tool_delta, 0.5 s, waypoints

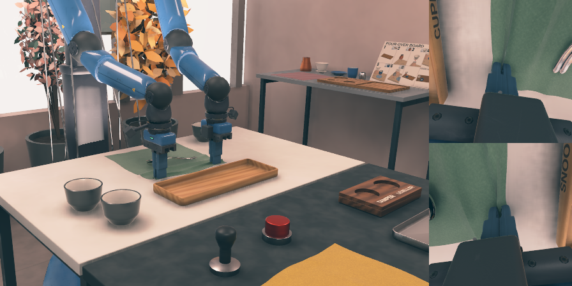R -145 463 1295, 1 100 -1, 64 -1 -76, 5. L 13 463 1432, 0 100 -1, -65 1 76, 2. Base. Camera 1316, 1 27 96, 100 -2 0

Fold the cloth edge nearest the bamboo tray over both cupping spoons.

R500495497498499500495 L499506498502500500499 B500500500
